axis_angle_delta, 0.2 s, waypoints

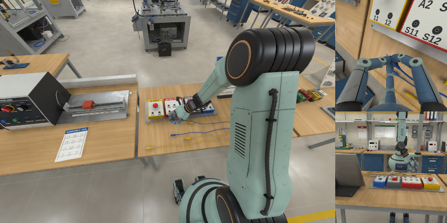R 426 118 87, 12 57 -81, -16 -80 -58, 5, tips 0 -9 142, 11 2 144, -12 3 144. Base. Camera 45 200 715, 58 -8 -81, -14 -99 0

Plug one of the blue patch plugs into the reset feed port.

position: 1.3 -0.3 1.7; rotation: -0.66 0.20 -0.73 9.6; gripper: 0.0; thumb: 0.0 0.0 0.0; index: -0.9 -0.1 -0.4; middle: 0.9 -0.2 -0.4
base: 0.0 0.0 0.0
